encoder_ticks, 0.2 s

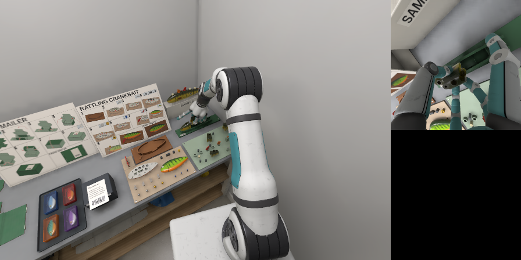R joints 5 45 87 20 37 144, 722 -9 80, 24 18 -95, -93 -24 -28, 29, tips 0 -23 146, 89 -29 145, 13 18 146, -13 18 146, -100 -32 140. Torso joints 699. Base. Camera 19 167 814, 63 -16 -76, -25 -97 0
2108,2555,3041,2277,2466,3689,29,0,-23,146,89,-29,145,13,18,146,-13,18,146,-100,-32,140,699,0,0,2048

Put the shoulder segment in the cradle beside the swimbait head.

2105,2559,3048,2281,2452,3686,14,0,-10,140,90,-30,144,12,8,141,-10,6,141,-100,-32,140,699,0,0,2048
